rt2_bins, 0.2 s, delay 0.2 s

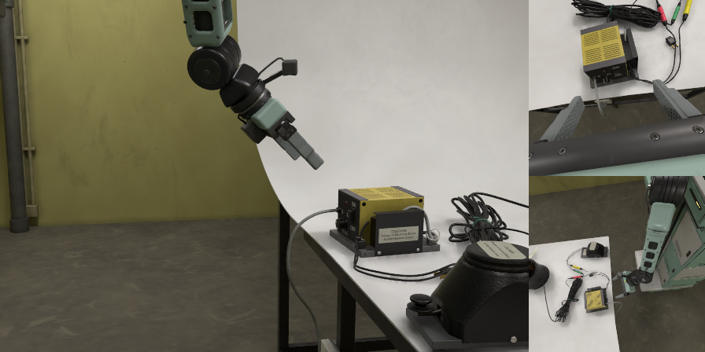R 554 416 173, 69 6 -72, 9 -100 0, 99. Camera 310 -591 326, 17 97 -18, 99 -17 0

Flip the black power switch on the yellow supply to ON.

0 138 129 104 130 128 129 186
